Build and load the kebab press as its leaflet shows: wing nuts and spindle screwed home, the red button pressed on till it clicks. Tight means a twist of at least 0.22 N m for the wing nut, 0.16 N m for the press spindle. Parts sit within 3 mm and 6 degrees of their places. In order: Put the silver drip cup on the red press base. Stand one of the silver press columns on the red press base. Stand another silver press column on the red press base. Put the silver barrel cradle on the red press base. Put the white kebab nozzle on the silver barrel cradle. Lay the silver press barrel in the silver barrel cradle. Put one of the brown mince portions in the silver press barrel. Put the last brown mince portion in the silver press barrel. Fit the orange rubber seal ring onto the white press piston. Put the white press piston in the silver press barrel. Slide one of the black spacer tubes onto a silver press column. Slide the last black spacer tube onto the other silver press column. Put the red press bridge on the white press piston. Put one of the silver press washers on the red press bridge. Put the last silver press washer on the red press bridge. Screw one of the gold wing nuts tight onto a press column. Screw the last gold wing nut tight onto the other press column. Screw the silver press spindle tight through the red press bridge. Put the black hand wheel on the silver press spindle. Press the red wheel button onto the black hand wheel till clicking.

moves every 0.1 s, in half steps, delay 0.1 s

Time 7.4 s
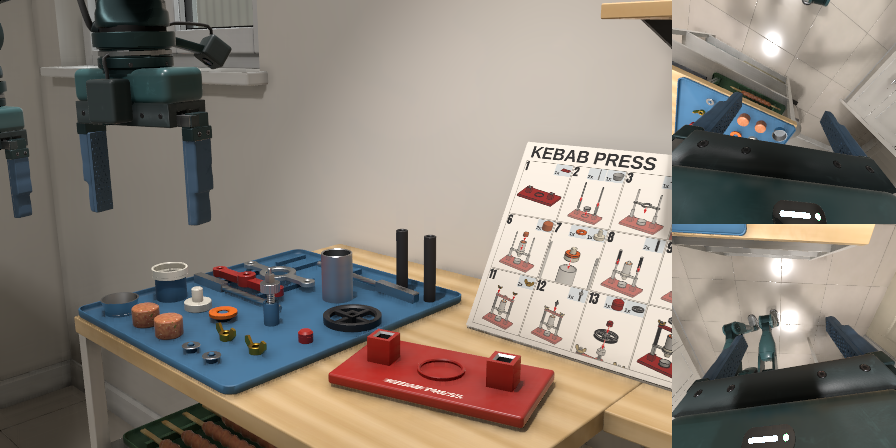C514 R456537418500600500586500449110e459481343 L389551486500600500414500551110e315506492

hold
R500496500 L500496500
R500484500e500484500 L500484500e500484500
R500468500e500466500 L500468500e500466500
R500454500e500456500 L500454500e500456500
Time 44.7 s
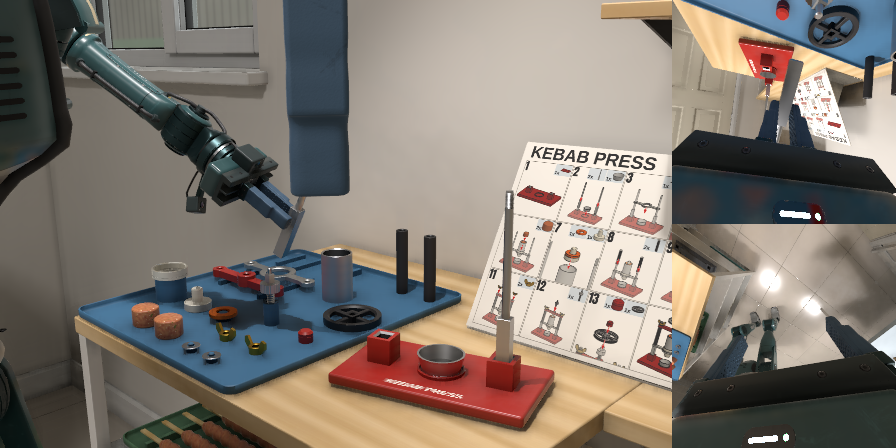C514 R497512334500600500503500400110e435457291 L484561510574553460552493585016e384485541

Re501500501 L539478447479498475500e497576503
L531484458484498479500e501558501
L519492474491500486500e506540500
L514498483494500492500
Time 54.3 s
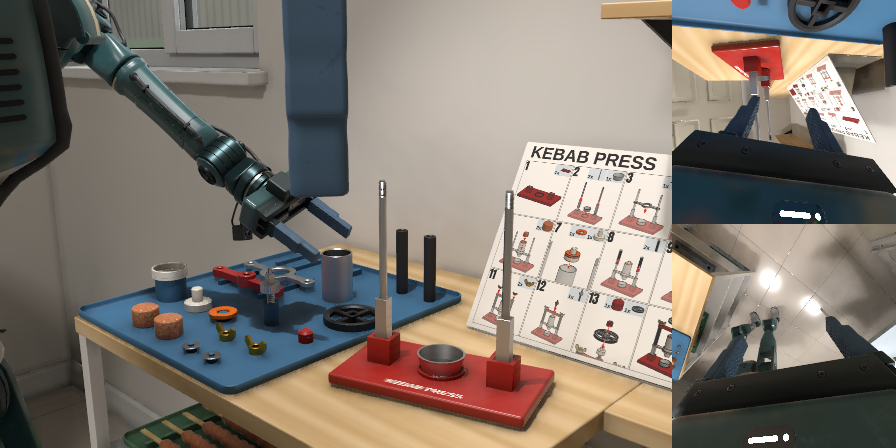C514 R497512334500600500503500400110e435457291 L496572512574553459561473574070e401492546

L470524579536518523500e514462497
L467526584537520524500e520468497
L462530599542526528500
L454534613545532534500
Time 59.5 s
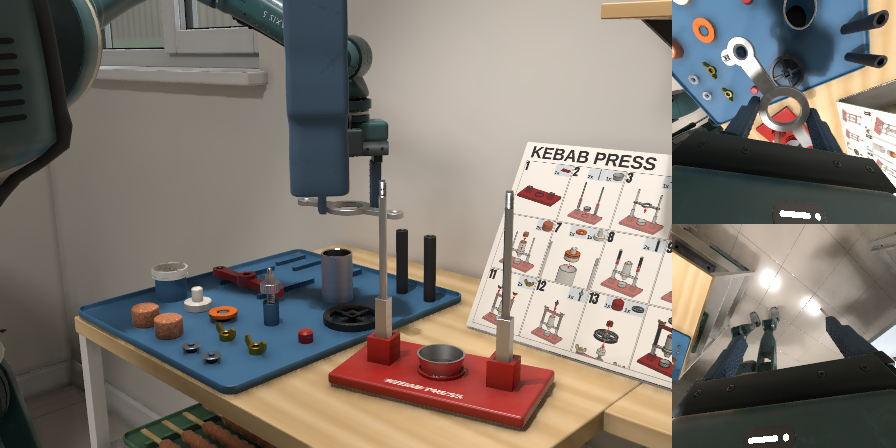C514 R497512334500600500503500400110e435457291 L504559517499600501599501513065e439470536

L551428411499492501500e548460452
L548424414499494501500e545460449
L546422417500494500500e540464449
L546418417499494499500e537478455
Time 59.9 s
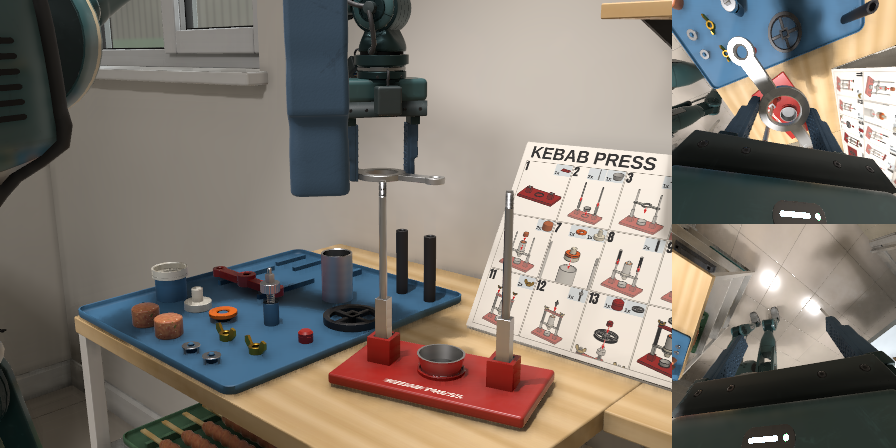C514 R497512334500600500503500400110e435457291 L515543497498600501598501518065e450460526

L546420419499494499500e537488458
L543434425500494500500e540496458
L538452431500496500500e541500459
L531482441500496500500e539510468
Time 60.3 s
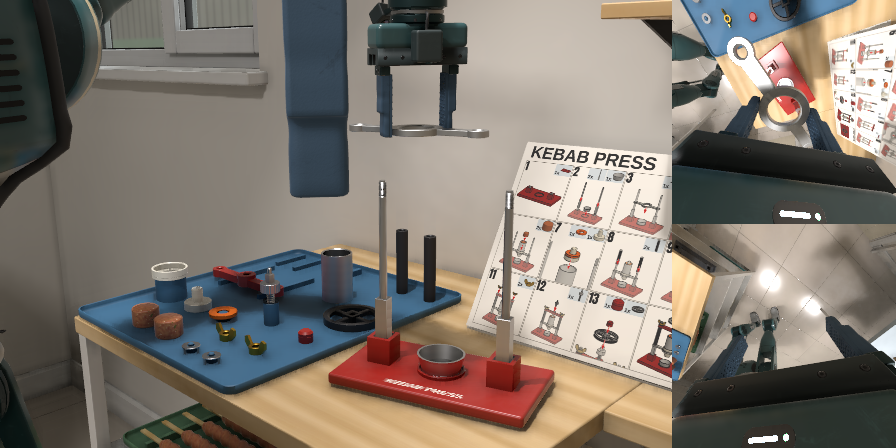C514 R497512334500600500503500400110e435457291 L526526478499600501597501523065e461457513

L527510454499496499500e536528482
L519538471e531540493
L512554484500498500500e524540501
L505550491e517530502
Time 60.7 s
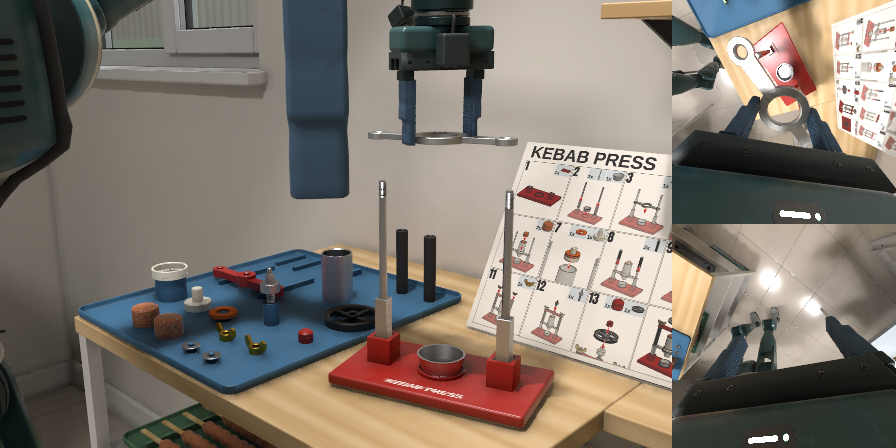C514 R497512334500600500503500400110e435457291 L530533470499600501597501525065e468464511

L501536496
L500522497
L500512500
L500508500
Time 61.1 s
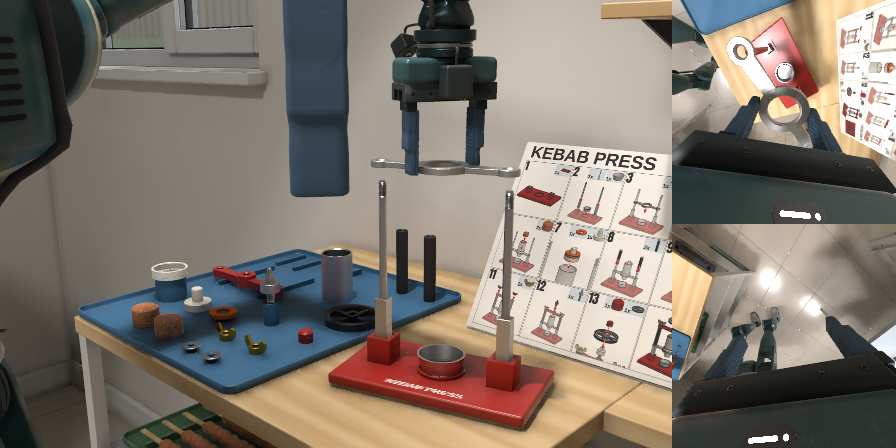C514 R497512334500600500503500400110e435457291 L530539470499600501597501525065e470466511

L500506500
hold
hold
L500500500
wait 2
L500502500
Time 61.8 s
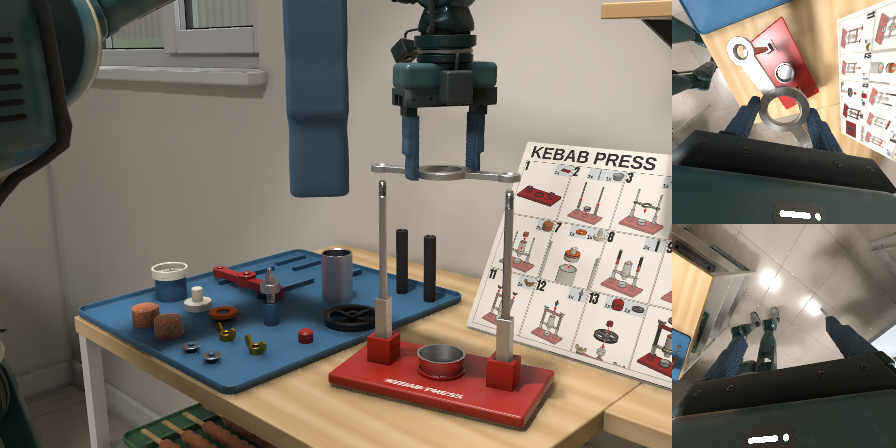C514 R497512334500600500503500400110e435457291 L530540470499600501597501525065e470467511

L500506500
L503510500
L503510500501498499500
L500510500e502510504
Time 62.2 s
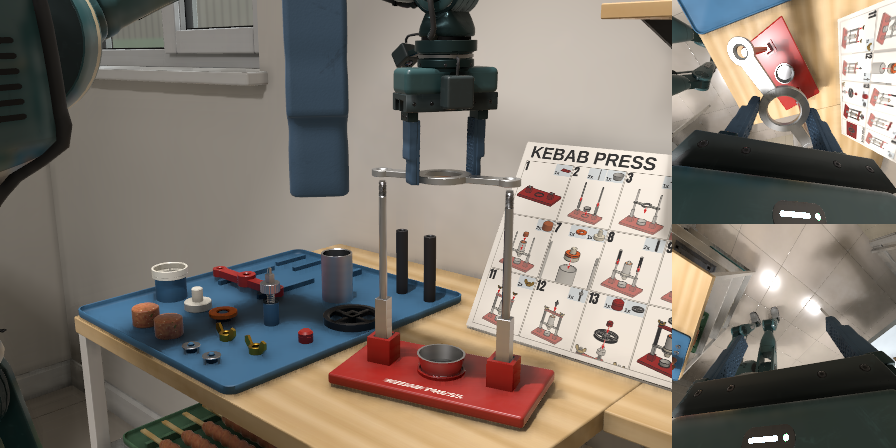C514 R497512334500600500503500400110e435457291 L530542470499600501597501525065e470467510

L500510500
L500510500
L500510500
L500508500
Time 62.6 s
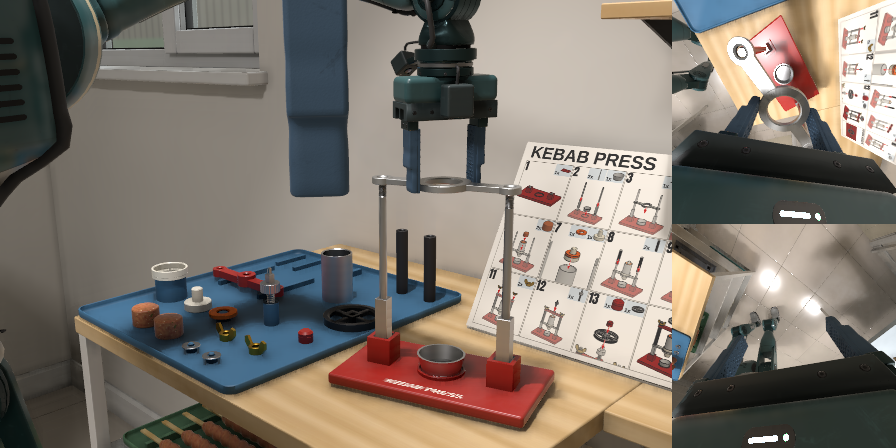C514 R497512334500600500503500400110e435457291 L530544470499600501597500526065e471469511

L500504500
hold
hold
L500510500
L500526500
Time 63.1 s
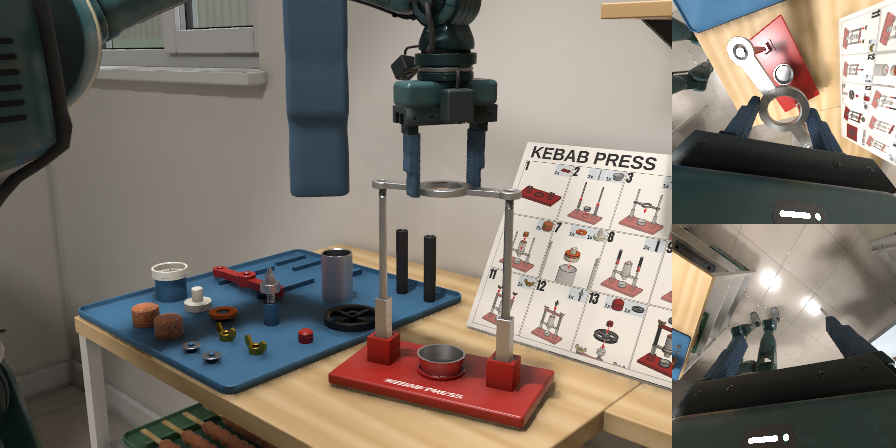C514 R497512334500600500503500400110e435457291 L530545470499600501597500526065e471469511

L500542500
L499548501499500499500
L496532502
hold
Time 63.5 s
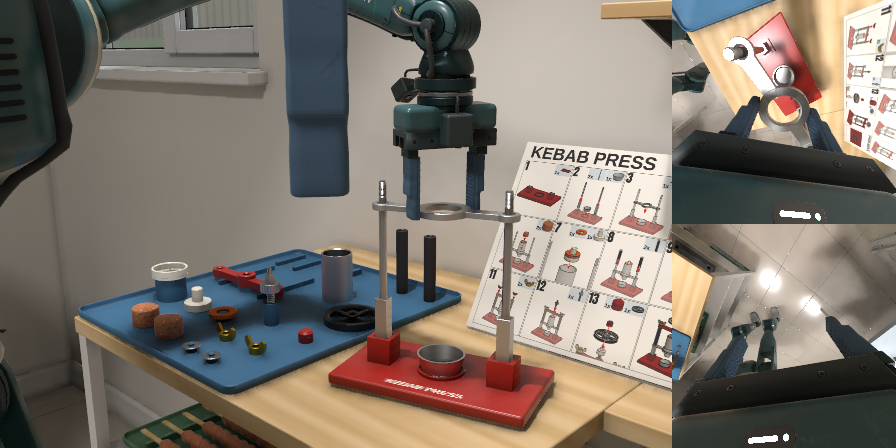C514 R497512334500600500503500400110e435457291 L530554470500600501597500526065e472473511

hold
hold
hold
L503496500
L501494499
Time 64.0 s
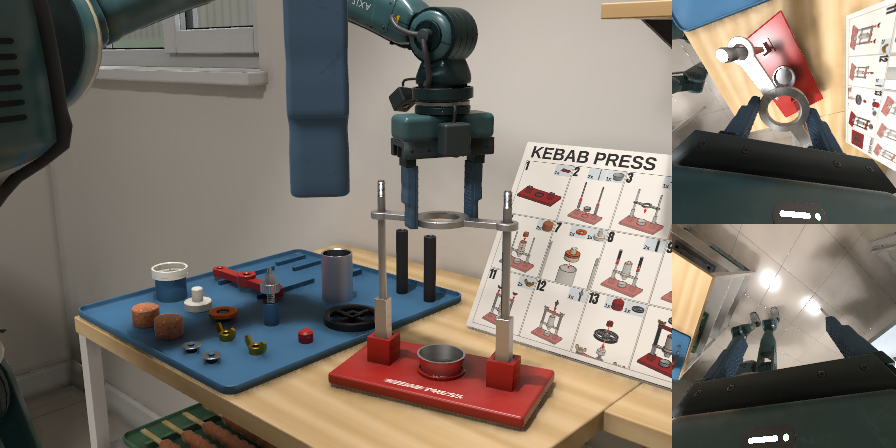C514 R497512334500600500503500400110e435457291 L530554470500600501597500526065e472473511

hold
L500498500
hold
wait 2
R500508500e500508500 L500508500e500512503
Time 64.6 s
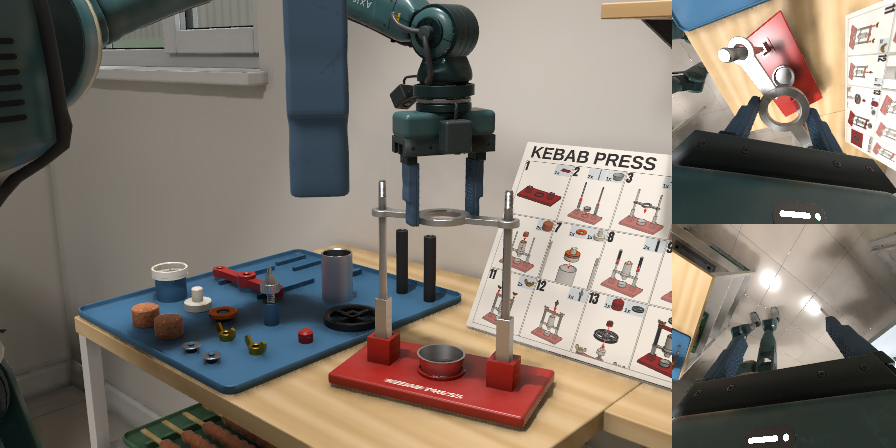C514 R497512334500600500503500400110e435457291 L530553470500600501597500526065e472472511

R500522500e500522500 L500522500e500528503
R500536500e500536500 L500536500e500538500
R500548500e501544499 L500546500e501544499
R500554500e501546499 L500552500e501546499
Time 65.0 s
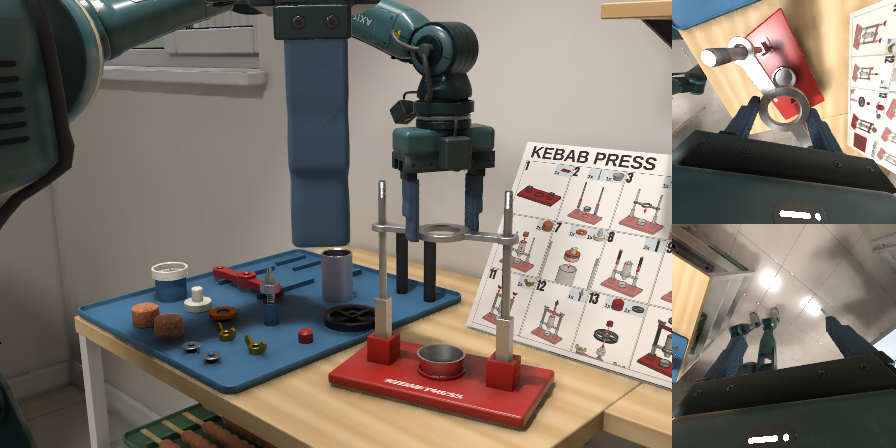C514 R497520334500600500503500400110e435464291 L530561470500600501597500526065e473480511

R500550500e501544499 L500550500e501546499
R500542500e500542500 L500542500e500542500
R500540500e500542500 L500538500e500540500
R500540500e500542500 L500540500e500540500
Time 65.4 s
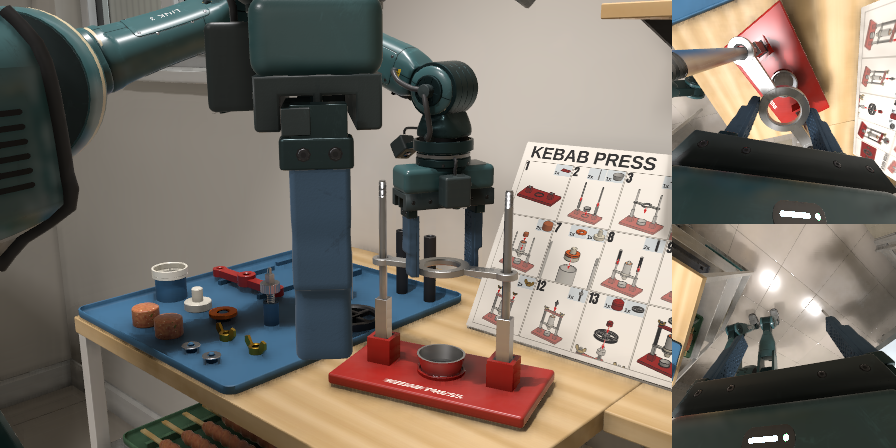C514 R497529334500600500503500400110e435471291 L530570470500600501597500526065e473487511

R500540500e500540500 L500540500e500540500
R500538500e500540500 L500538500e500540500
R500534500e499538501 L500532500e499538501
R500522500e497532503 L500522500e496530502
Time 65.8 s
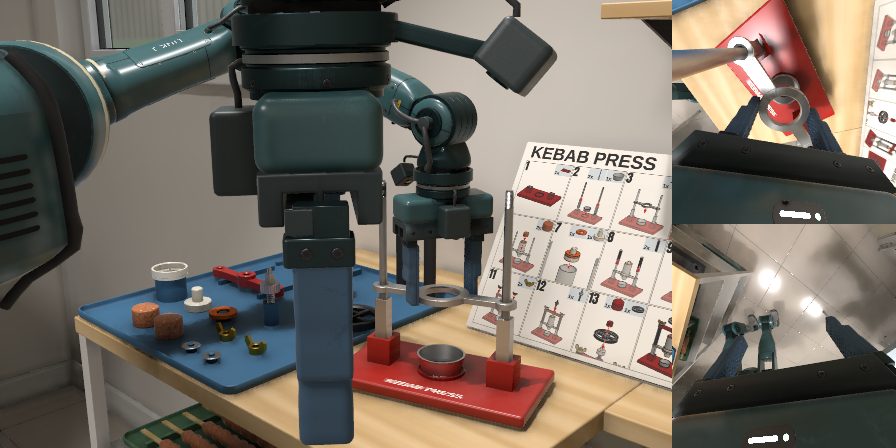C514 R497539334500600500503500400110e435482291 L530580470500600501597500526065e473499511

hold
hold
hold
hold
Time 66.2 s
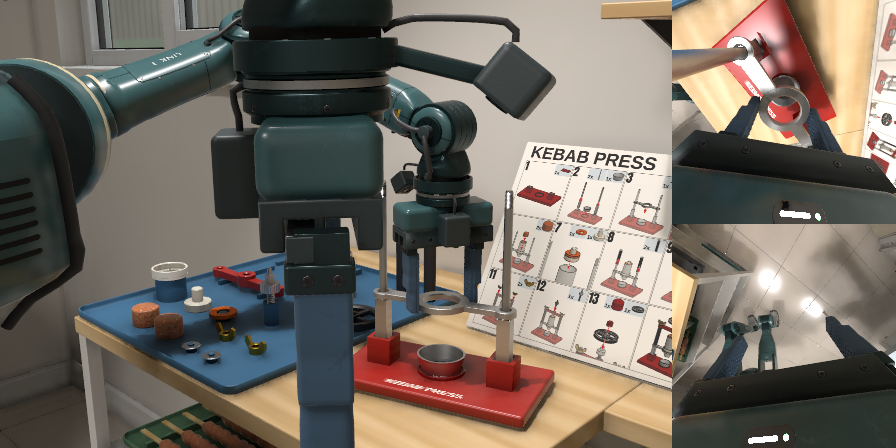C514 R497539334500600500503500400110e435484292 L530580470500600501597500526065e472500511

hold
L500500500500500500514
L500500500500500500511
hold
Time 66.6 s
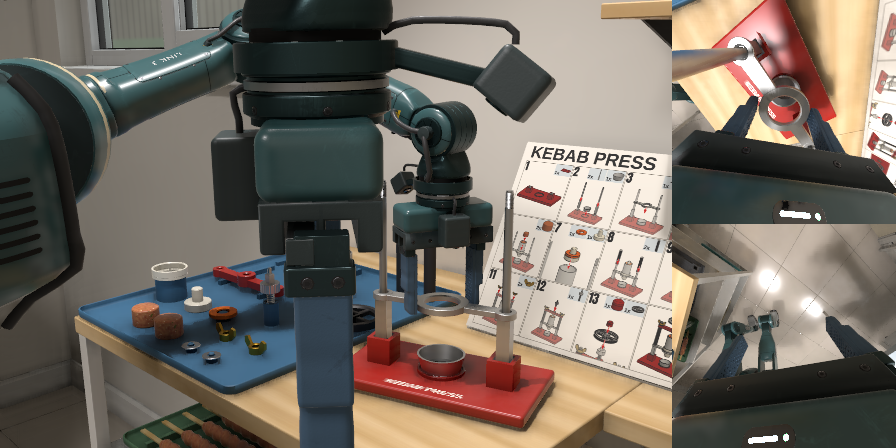C514 R497539334500600500503500400110e435484292 L530581470500600501597500526074e472500511

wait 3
R500498500
R500490500e500490500 L500490500e500490500
R500476500e500474500 L500476500e500476500
R500462500e500462500 L500460500e499462501
